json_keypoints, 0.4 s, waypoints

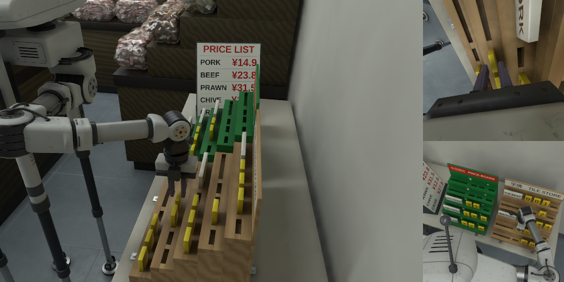R 599 -192 140, 1 -1 -100, 100 0 1, 22. Base. Camera 761 -900 783, -8 84 -54, 99 12 3
{"arm": {"points": [598.8, -190.8, 260.1, 578.4, -192.0, 140.0, 620.3, -191.8, 140.2]}, "base": [0.0, 0.0, 0.000]}

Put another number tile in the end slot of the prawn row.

{"arm": {"points": [598.7, -186.5, 248.4, 578.4, -187.8, 128.3, 620.3, -187.7, 128.5]}}
